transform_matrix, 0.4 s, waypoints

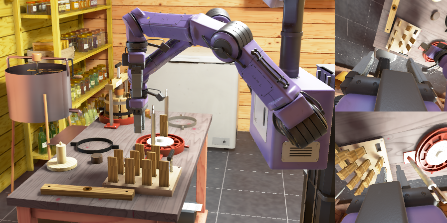R 527 -244 161, 0 -1 -100, -20 -98 1, 30. L 521 -32 364, 0 0 -100, 0 -100 0, 94. Base. Camera 446 1388 712, -1 -96 -28, -100 1 0
right matrix: 0.980 -0.201 -0.004 0.527 -0.201 -0.980 -0.010 -0.244 -0.002 0.011 -1.000 0.161; gripper: 0.030
left matrix: 1.000 0.000 0.000 0.521 0.000 -1.000 0.000 -0.032 0.000 0.000 -1.000 0.364; gripper: 0.094
base: 0.000 0.000 0.000

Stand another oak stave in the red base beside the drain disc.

right matrix: 0.980 -0.201 -0.002 0.525 -0.201 -0.980 -0.003 -0.190 -0.001 0.003 -1.000 0.139
left matrix: 1.000 0.000 0.001 0.521 0.000 -1.000 0.000 -0.033 0.001 0.000 -1.000 0.365
